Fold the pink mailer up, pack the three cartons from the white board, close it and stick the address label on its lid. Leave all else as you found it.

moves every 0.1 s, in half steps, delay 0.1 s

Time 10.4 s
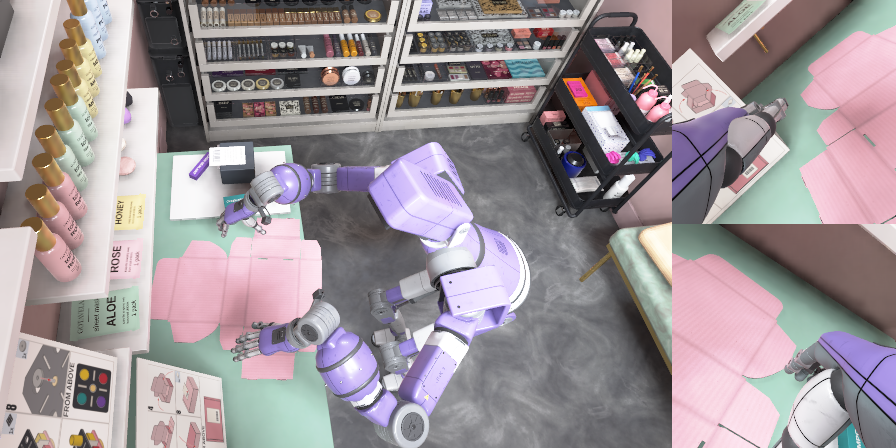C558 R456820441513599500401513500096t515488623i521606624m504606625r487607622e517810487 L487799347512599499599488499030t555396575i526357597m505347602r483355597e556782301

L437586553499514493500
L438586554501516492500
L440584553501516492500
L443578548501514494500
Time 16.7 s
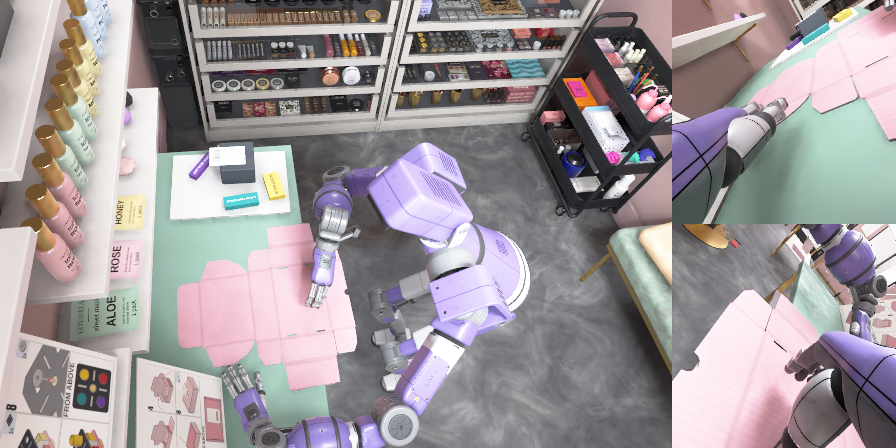C558 R512831403472596495505496400096t515488623i521606624m504606625r487607622e529823492 L471843323488596525549528417029t555396575i526357596m504347602r483355597e557803307

R521520488501478504500 L487520480502514506500
R508536494 L497526492
R502540499 L502520496
R501530502
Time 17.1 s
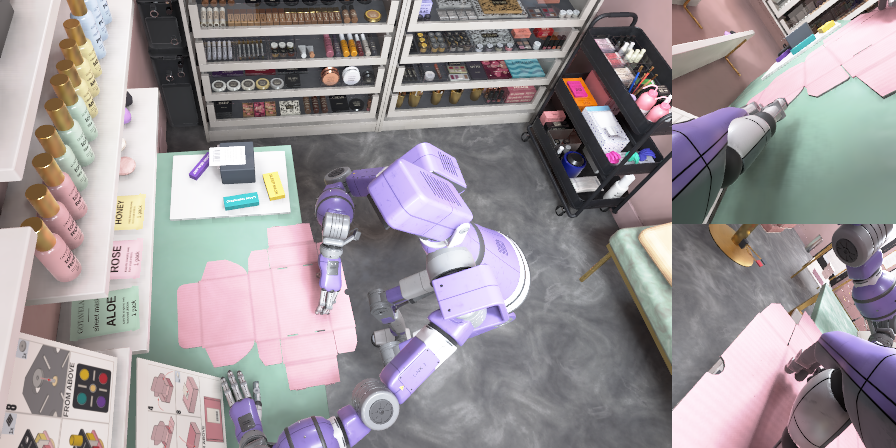C558 R516836400471595491519497402096t515488623i521606624m504606625r487607622e530824492 L468848320487595528540531414029t555396575i526357596m504347602r483355597e546800315

R500518503
hold
hold
Rt502500500
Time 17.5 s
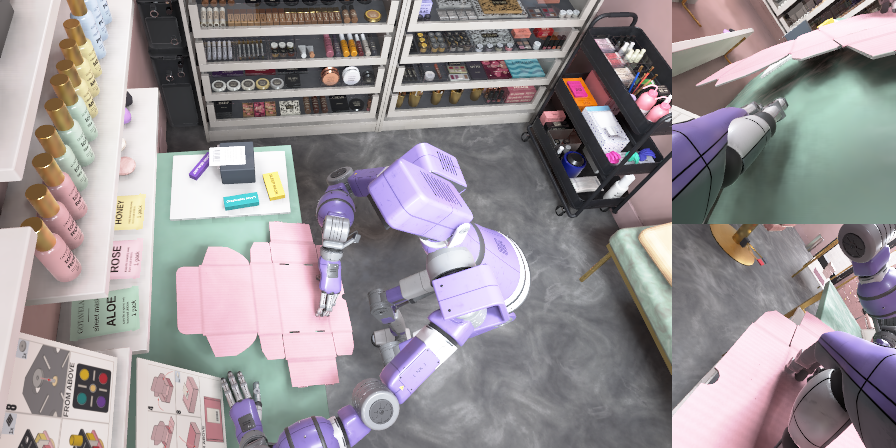C558 R516839401470595491519497402096t514488623i521606624m504606625r487607622e532826493 L468848319487595528540531414029t555396575i526357596m504347602r483355597e546800315

hold
hold
L488502527501502502500
L477502554501504502500
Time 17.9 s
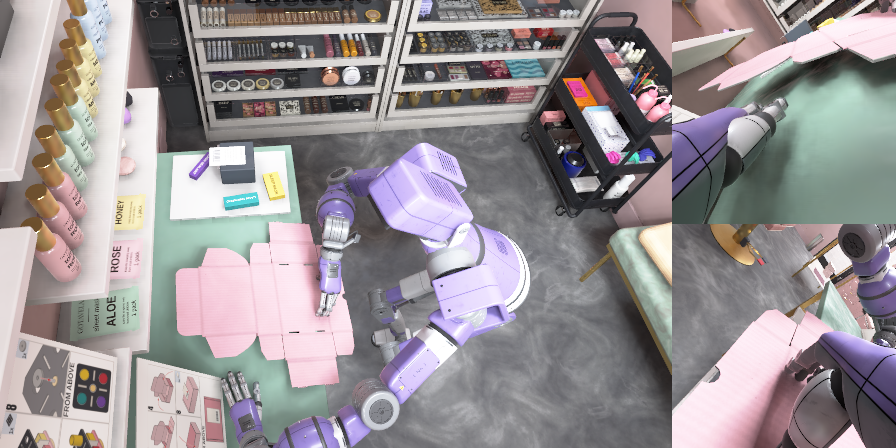C558 R516839401470595492519497402096t514487623i521606624m504606625r487607622e532826493 L468848320487595528540531414029t555396575i526357596m504347602r483355597e546800315

Rt502501501 L471502564501504502500
R498500501 L473500562503504500500
R499490498t503501500 L481502546
R494476499498500501500 L488500530
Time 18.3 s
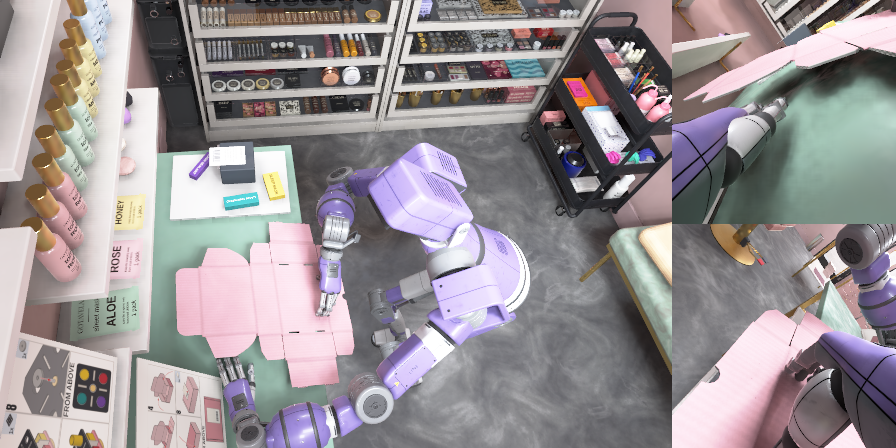C558 R516839401470595492519497402096t515488623i521606624m504606625r487607622e532826493 L463848334487595530537532413029t555396575i526357596m504347602r483355597e543802319

R478470502498500504500 L494500515i500501501
R460476504496502508500t501499500
R438490506496502514500t500499500 Li501501501
R435506505497500515500 Li501500501
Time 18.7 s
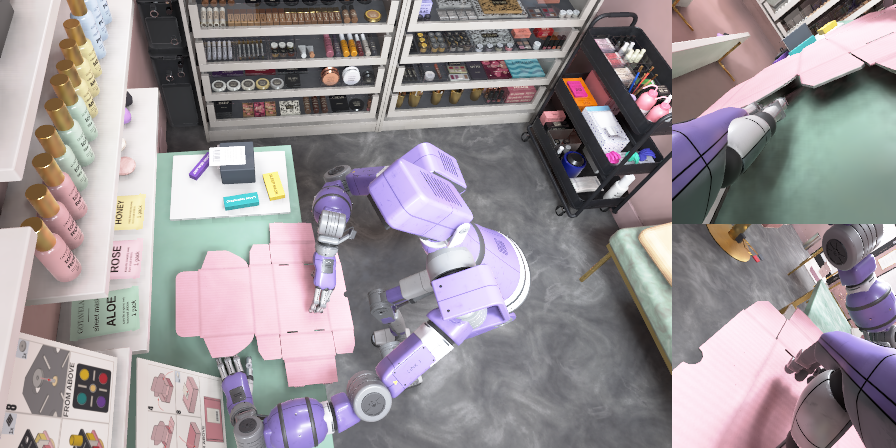C558 R510834401466594490518496402096t517488623i521606624m504606625r487607622e529823493 L462849336487595530537532413029t555396575i526358598m504347602r483355597e542803320

R457524504t498500500 L500500500500502500500
R486536501t498500500
R498526501 Li500499499
Rt501502501 Li500498498m501499499
